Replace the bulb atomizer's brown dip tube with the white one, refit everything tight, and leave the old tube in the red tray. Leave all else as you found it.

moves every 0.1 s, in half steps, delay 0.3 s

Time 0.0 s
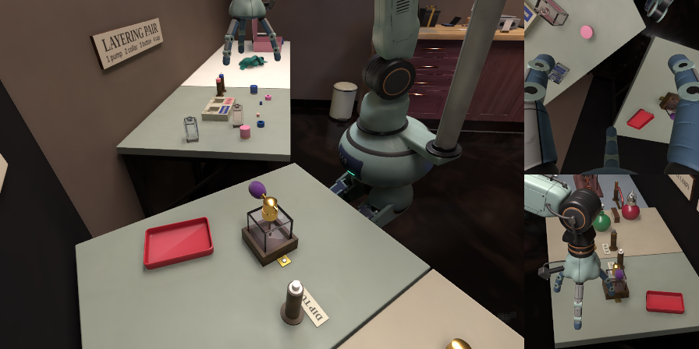C536 R489543451499600500531500405142t500418647i571541647m429541647e575470458

hold
B500502502
B500507507
B500514515
B501521522
B501526527
B501530531
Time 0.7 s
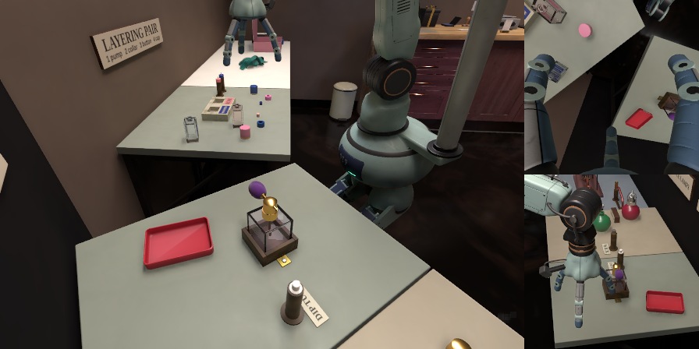C536 R490543446499600500533500406142t500418647i571541647m429541647e576470455

B500533534
B500533535
B500532534
B500531532
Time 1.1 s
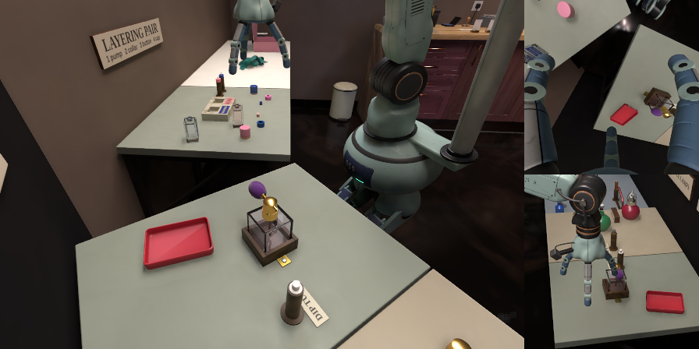C536 R495543425499600500541500409142t500418647i571541647m429541647e580470442

B501527528
B501521523
B500515517
B500509510
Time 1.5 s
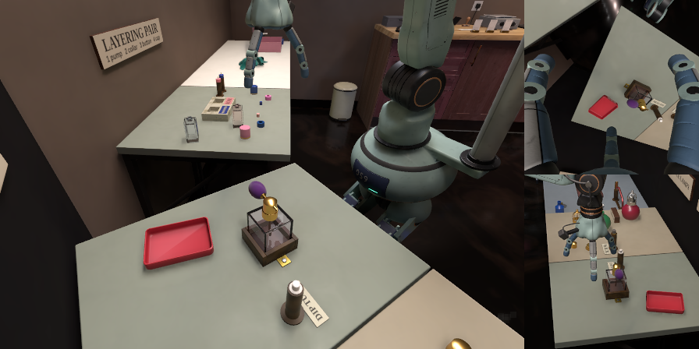C536 R504543403499600500550500413142t500418647i571541647m429541647e587470428

hold
hold
hold
hold
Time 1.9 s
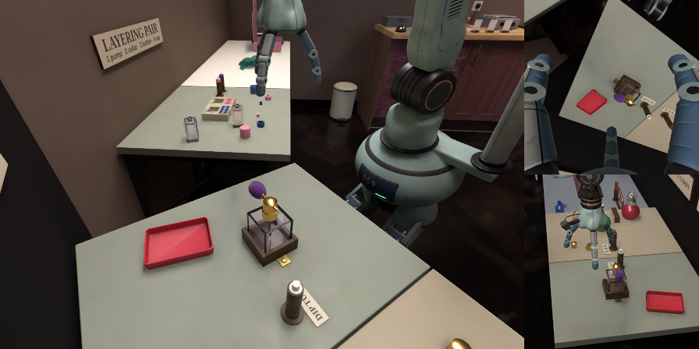C536 R507543396499600500553500415142t500418647i571541647m429541647e589470424

hold
hold
hold
R500502492500510500500t500503500i497498500m503498500
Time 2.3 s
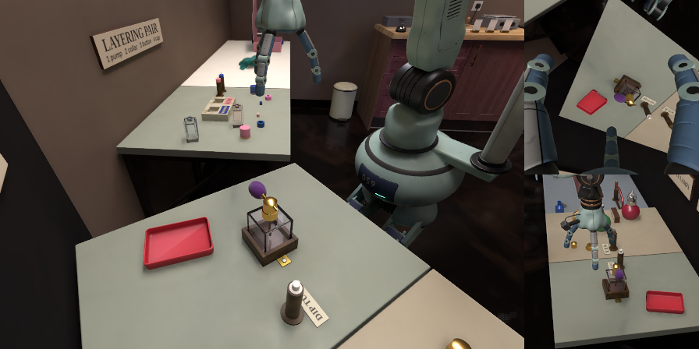C536 R507543396499600500553500415142t500418647i571541647m429541647e589470424

R500506482500524500500t500512500i490494500m510494500
R496508471500544500500i490494500m510494500
R495510462500566500500t500507500i497498500m503498500
R495514452500586500500t500506501i490494502m510494502
R495516444500598500500t500499500i498499500m502499500
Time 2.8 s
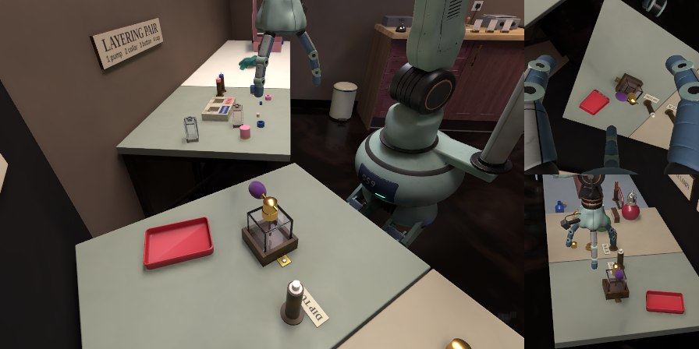C536 R507544394499600500542500409131t500426647i564537647m436537647e587470423

R493518442500604500500t500500499
R493520442500608500500t500501500i499500500m501500500
R493522442498608500500t500516501i480488500m520488500
R493524444498608502500t500501500i501501499m499501499
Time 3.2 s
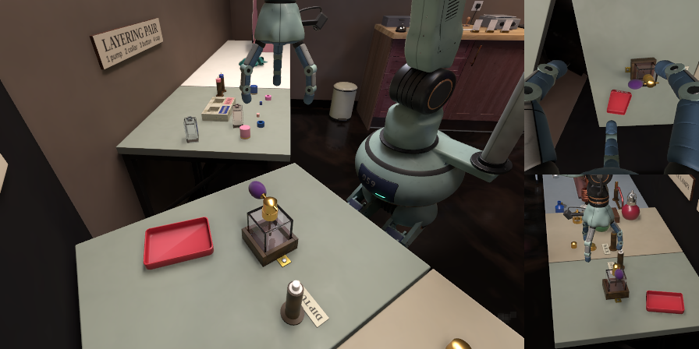C536 R506547383500600501477500403118t500431647i557533648m443533648e582472420

R495526444500608502500
R494526446500608500500
R494530448498608500500i505503499m495503499
R494534448500608502500
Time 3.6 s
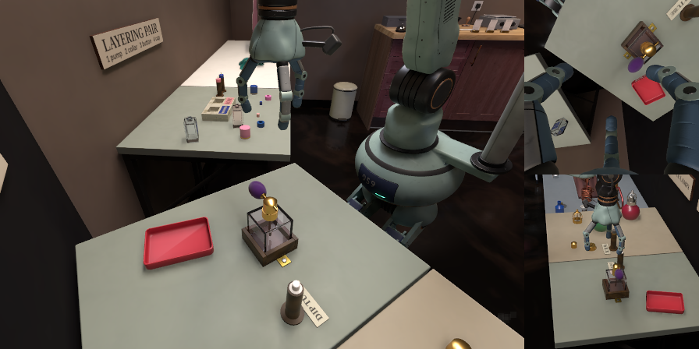C536 R504551372500600500419500441098t500440648i548527648m452527648e578474416

R495536452500606500500
R495536454500606500500
R496536460500608502500
R498534469500604502500
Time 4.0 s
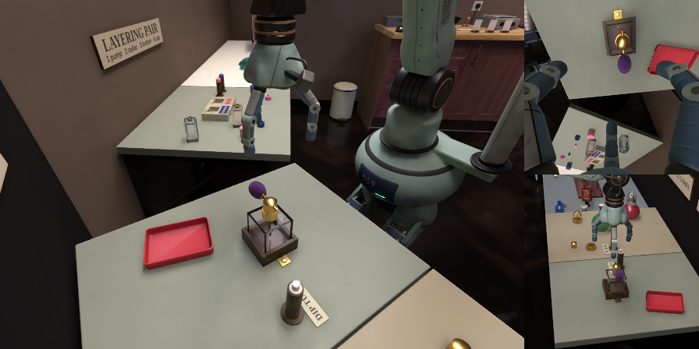C536 R503559358500600501404500528120t500432647i559534647m441534647e570479408

R498530477498592502500
R498524481498578500500
R498518487500554500500
R500512492500532500500
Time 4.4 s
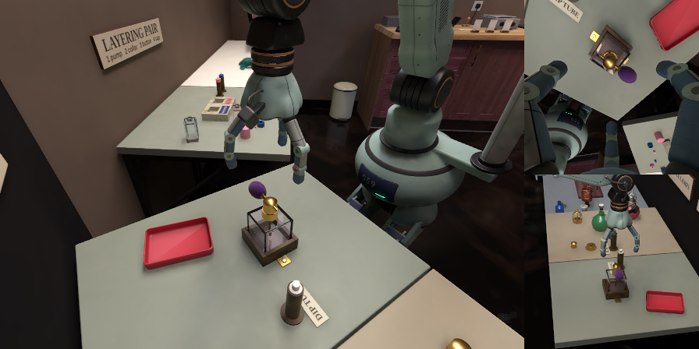C536 R502566350500600500452500588120t500432647i559534647m441534647e567483403

R501506496500516500500
hold
hold
R499512504500498500500t500507500i495497500m505497500
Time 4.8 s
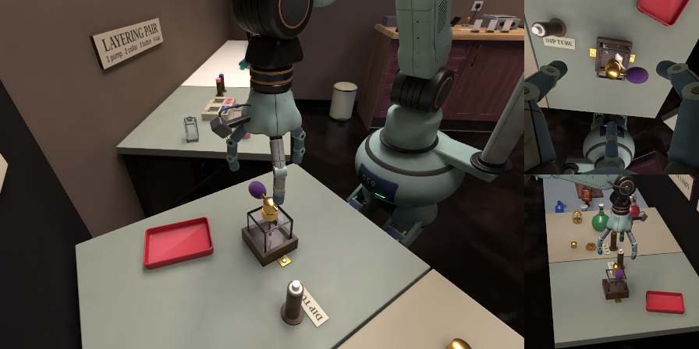C536 R502570348500600500487500599120t500432647i559534647m441534647e566484402

R501528506500496500500t500513500i490494500m510494500
R501544506i490494500m510494500
R501556506500498502500i490494500m510494500
R501564506t500503500i490494500m510494500
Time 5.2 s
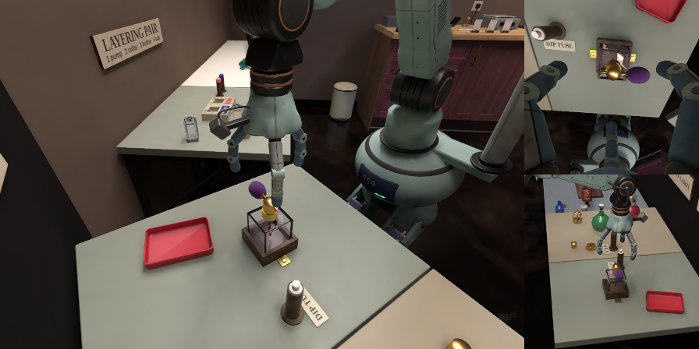C536 R502571348500600500487500599117t500434647i558534647m442534647e565484402

R499566504t500503500i490494500m510494500
R500562500t500505500i490494500m510494500
R500552500t500508500i490494500m510494500
R500534500t500509500i490494500m510494500
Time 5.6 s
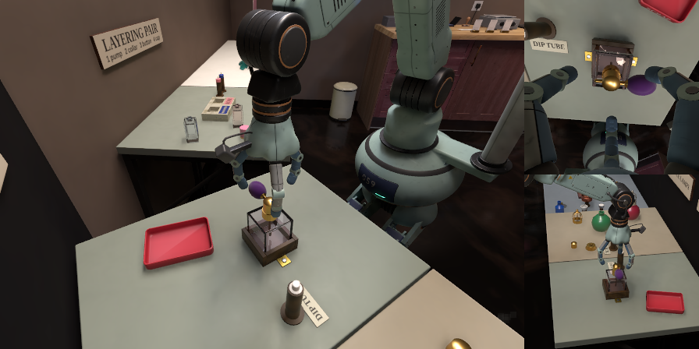C536 R502584350500600500485500599087t500446647i544525647m456525647e563487400

R500518500t500511500i489494500m511494500
Rt500512500i489494500m511494500
R500502500t500512500i489494500m511494500
Rt500513500i489494500m511494500
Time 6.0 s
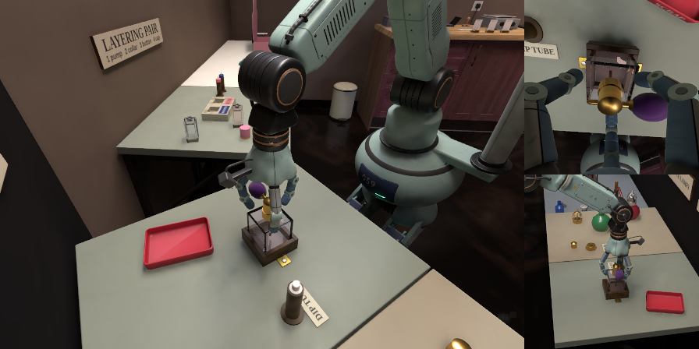C536 R502594350500600500485500599063t500455647i532518647m468518647e560489398

Rt500513500i495497500m505497500
Rt500513500i495497500m505497500
R500500500500498500500t500504498i493496496m508495496
R500500500500488500500t500510494i481489489m519489489
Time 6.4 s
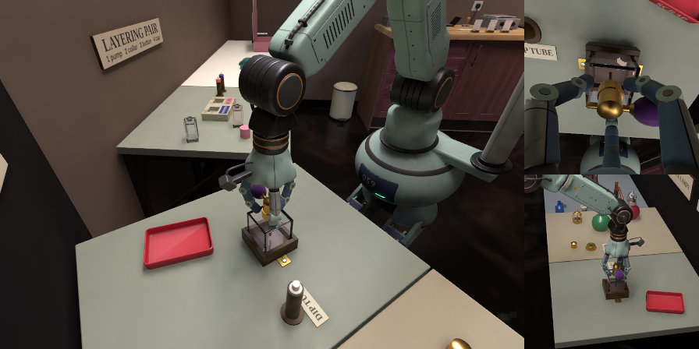C536 R502595350500600500485500599034t500471647i519511647m480511647e560489398

R500500500500476500500t500518489i472483480m528483480
R500498500500458500500t500521489i472484481m529485480
R500498500500440500500t500521488i472484480m530485479
R500498500500418500500t500521488
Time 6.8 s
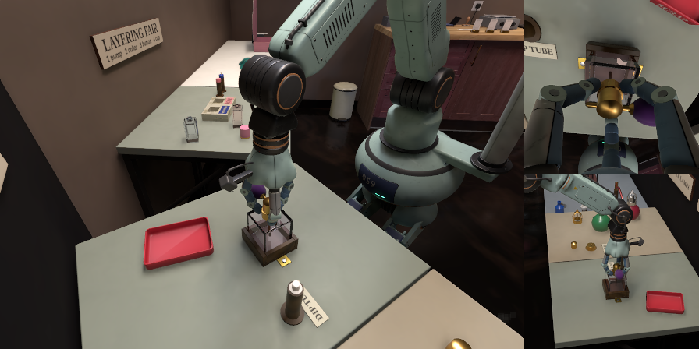C536 R502595350500600500481500598026t500476646i517510646m482509646e560489398

R500498498500400500500
R502496498500392498500t500521489m531485479
R502496500500392498500
R500498500498392500500
